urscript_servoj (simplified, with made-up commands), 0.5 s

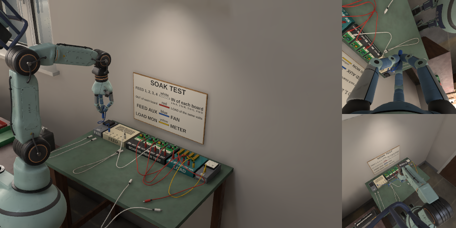R joints 11 -10 109 2 73 -131, 334 -60 368, 0 0 -100, -50 87 0, 2, tips 0 -7 146, 8 7 149, -8 4 146. Torso joints 262. Base. Camera -757 -1201 1131, 74 51 -45, 58 -81 3
servoj([0.1902, -0.1830, 1.8941, 0.0293, 1.2783, -2.2920])
rq_move(252)
set_thumb([0.000, -0.007, 0.146])
set_index([0.008, 0.007, 0.149])
set_middle([-0.008, 0.004, 0.146])
set_torso([0.262])
set_base([0.000, 0.000, 0.0000])

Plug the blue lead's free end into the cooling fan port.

servoj([0.1909, -0.1828, 1.8937, 0.0300, 1.2785, -2.2928])
rq_move(255)
set_thumb([0.000, -0.004, 0.145])
set_index([0.014, 0.007, 0.147])
set_middle([0.003, -0.001, 0.141])
